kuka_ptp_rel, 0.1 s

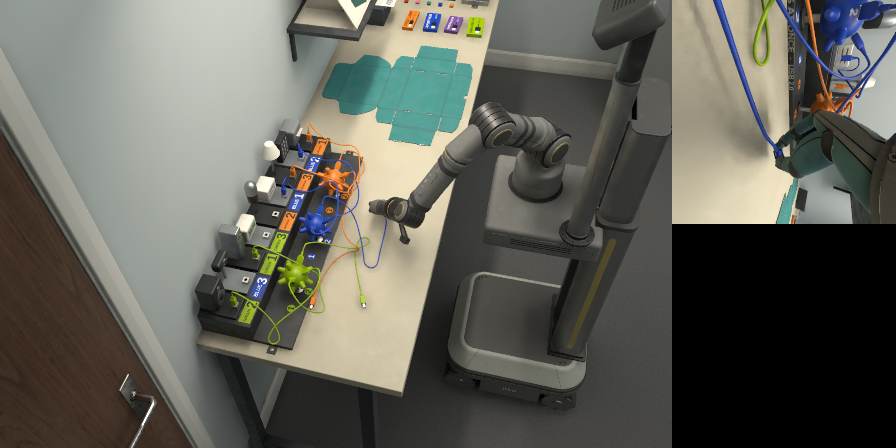R joints -50 43 -11 104 -65 54 80, 465 133 27, -4 -69 -72, 100 -6 0, 0, tips 5 33 102, 16 49 106, 5 37 56. Torso joints 573. Base. Camera 157 1371 1491, 22 -60 -77, -96 -27 -7

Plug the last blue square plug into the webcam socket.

PTP_REL {A1 0.12, A2 -1.11, A3 -0.02, A4 0.09, A5 0.31, A6 0.41, A7 -1.09}
SET_thumb({thumb_x -0.7, thumb_y -5.3, thumb_z 2.3})
SET_index({index_x -0.7, index_y 4.2, index_z 1.7})
SET_middle({middle_x 0.0, middle_y 0.0, middle_z -1.4})
